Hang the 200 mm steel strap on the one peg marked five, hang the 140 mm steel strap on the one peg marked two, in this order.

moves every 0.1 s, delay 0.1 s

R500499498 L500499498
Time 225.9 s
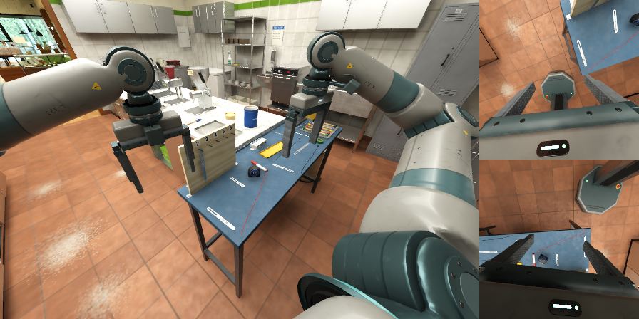C537 R545576366500600500418500443128e616546341 L446581337500600500582500557128e382536286

B498496505
B495486516
B490472532
B486460545
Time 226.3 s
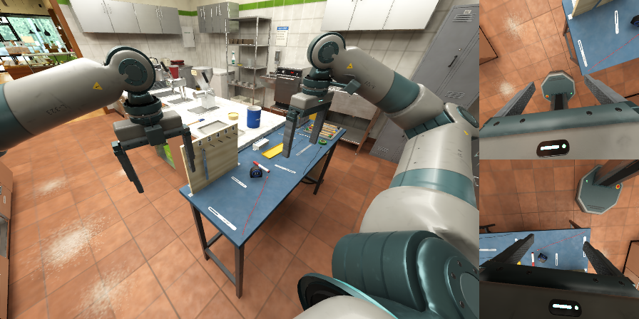C537 R545575366500600500418500443128e618546340 L446581337500600500582500557128e383536288

B484452553
B484450555
B484452553
B487460546
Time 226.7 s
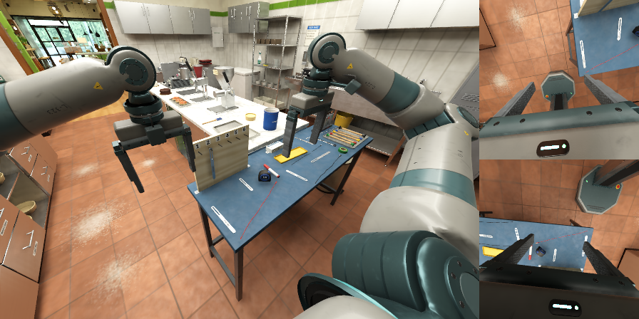C537 R545576366500600500418500443128e615547338 L446580337500600500582500557128e380536288

B490471534
B495485518
B496492510
B491487517
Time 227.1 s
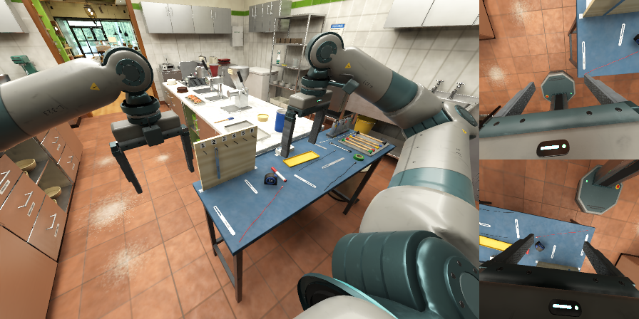C537 R544576366500600500418500443128e614546341 L445581337500600500582500557128e380536285

B482474533
B475462546
B470455553
B469453556
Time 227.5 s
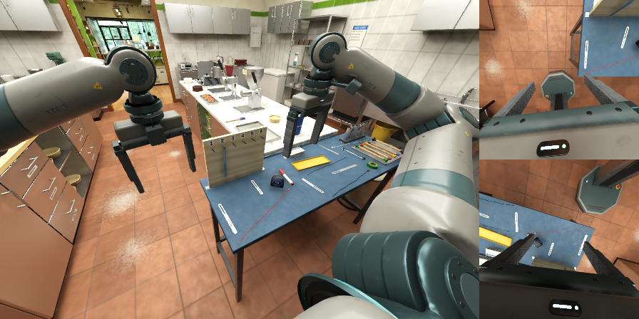C537 R546575366500600500418500443128e618547339 L447581337500600500582500557128e382536289

B472457553
B477465544
B484476531
B493489515
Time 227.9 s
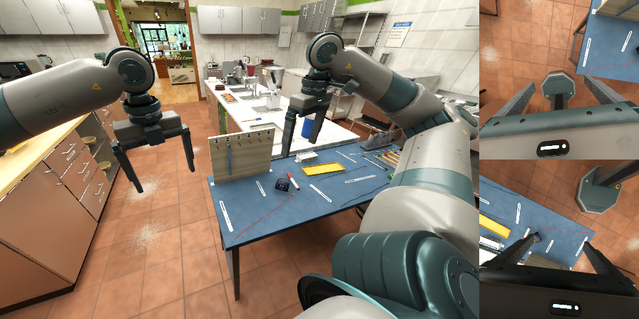C537 R544576366500600500418499443128e614546340 L445581337500600500582500557128e379536287

hold
hold
hold
hold
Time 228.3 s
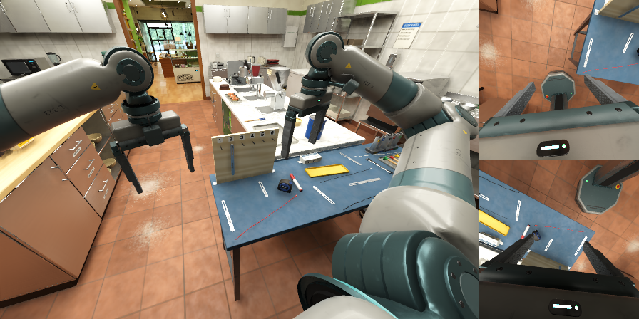C537 R544576366500600500418500443128e616546341 L445581337500600500582500557128e382536286

hold
hold
hold
hold
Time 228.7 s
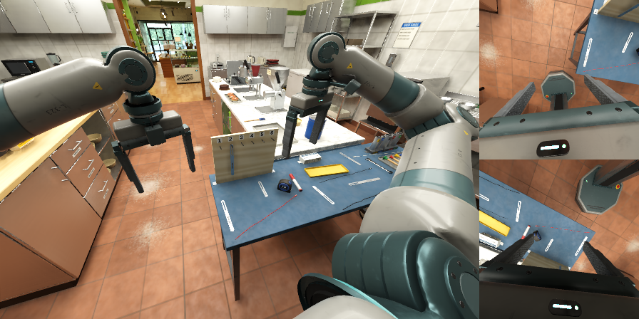C537 R545576366500600500418500443128e616546341 L446581337500600500582500557128e381536286

hold
hold
hold
R497501499500502505460
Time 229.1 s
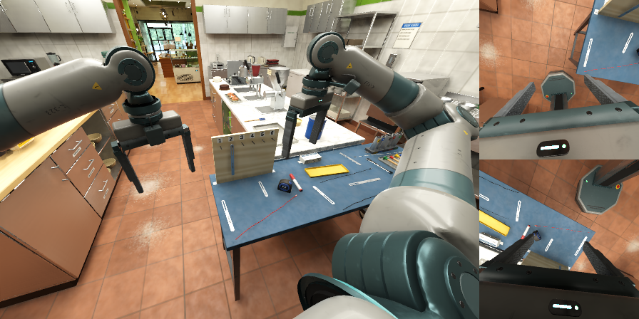C537 R545576366500600500418500443128e616546341 L446581337500600500582500557128e382536286

R492504501500505510460
R486507502499508515460
R483509504498511518472
R479511506497513520500
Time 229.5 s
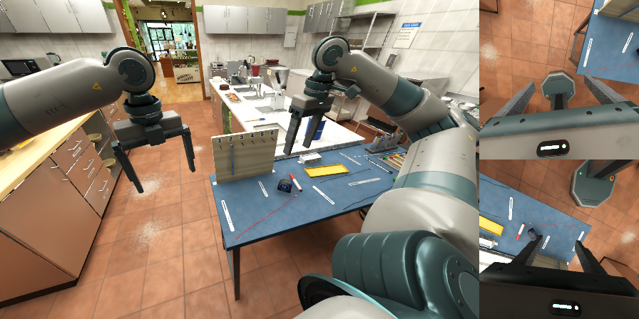C537 R542577367489599500415490448068e618548339 L446581337500600500582500557128e382536286

R477512507496515521500
R476514508495516520500
R475515509493517519500
R475515509493517518500
